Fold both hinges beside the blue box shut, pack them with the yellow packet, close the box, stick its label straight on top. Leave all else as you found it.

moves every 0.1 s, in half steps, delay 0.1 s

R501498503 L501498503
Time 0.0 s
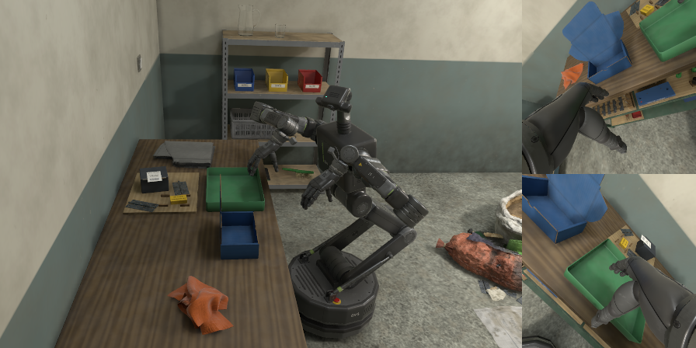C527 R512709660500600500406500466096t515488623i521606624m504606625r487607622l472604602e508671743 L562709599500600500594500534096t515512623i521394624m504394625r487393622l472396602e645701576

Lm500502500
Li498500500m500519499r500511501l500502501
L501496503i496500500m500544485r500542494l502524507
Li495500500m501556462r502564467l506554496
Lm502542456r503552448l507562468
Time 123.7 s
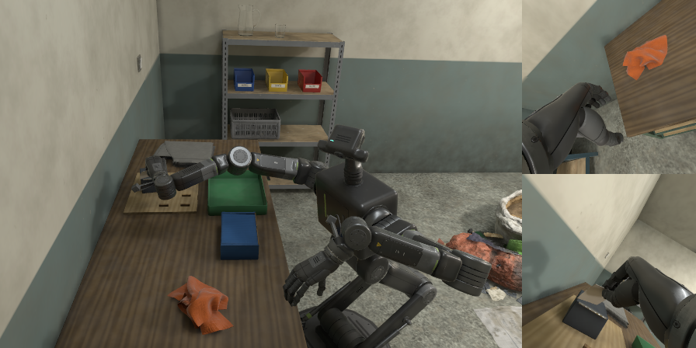C527 R393701631461557572475418552000t514540624i521549625m505552625r488546621l473549609e485681624 L536700463497600499597503524070t515496625i521410625m504411625r487410622l472408608e637674459

R513494390496472503500
R520496394497472501500
R528496396499472502500
R533496399498472504500
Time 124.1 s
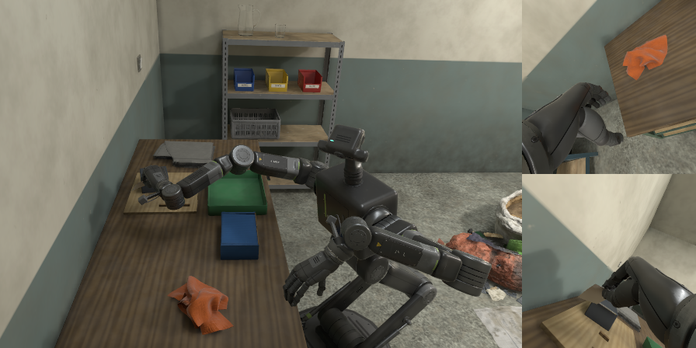C527 R395700610448558563467418547000t514540624i521549625m505552625r488546621l473549609e487678620 L536700463497600499597503524070t515496625i521410625m504411625r487410622l472408608e637674459

R539496400496472503500
R543494402496474503500
R546494400498472504500i500496498m500493496
R545496402499472502500
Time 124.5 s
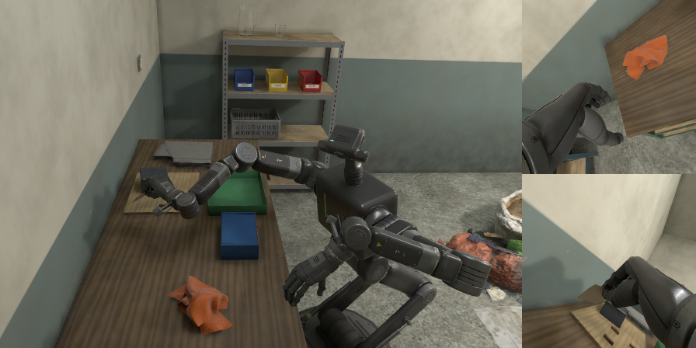C527 R403699587435557550460418541000t514540624i521549625m505552625r488546621l473549609e489673616 L536700463497600499597503524070t515496625i521410625m504411625r487410622l472408608e637674459

R544496403499472502500
R545496402498472504500
R546494404496472503500t502510497i500497499m500494497
R550494406497472501500t502508497i500498499m500495497
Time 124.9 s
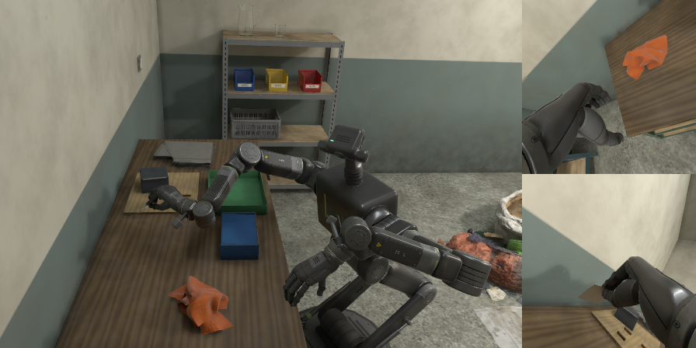C527 R413699562424556533453418532000t515540624i521549625m504551625r488546621l473549609e493669608 L536700463497600499597503524070t515496625i521410625m504411625r487410622l472408608e637674459

R555494409499472502500
R560496412498474504500e514498471
R565496415498474504500i500498499
R570496420499474502500
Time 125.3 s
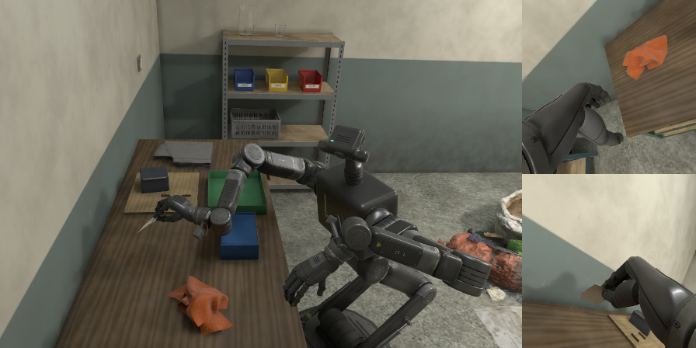C527 R425698542418555517449417523000t515539624i521549625m503551625r488546621l473549609e496668602 L536700463497600499597503524070t515496625i521410625m504411625r487410622l472408608e636674459

R574494424497474501500
R579494427496474503500
R584496427498474504500e514504471
R584496427499474502500e501524478
